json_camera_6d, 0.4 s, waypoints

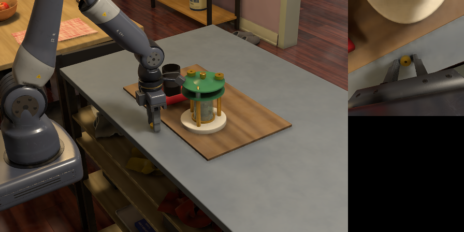R -58 22 1549, 4 86 52, 37 47 -81, 36. Base. Camera 842, -4 -85 -52
{"arm": {"position": [-0.058, 0.022, 1.549], "rotation": [0.930, -0.224, 0.292, 0.365, 0.467, -0.805], "gripper": 0.036}, "base": [0.000, 0.000, 0.000]}

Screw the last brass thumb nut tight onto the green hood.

{"arm": {"position": [-0.059, 0.022, 1.549], "rotation": [0.930, -0.224, 0.292, 0.365, 0.467, -0.805], "gripper": 0.000}, "base": [0.001, 0.000, 0.001]}
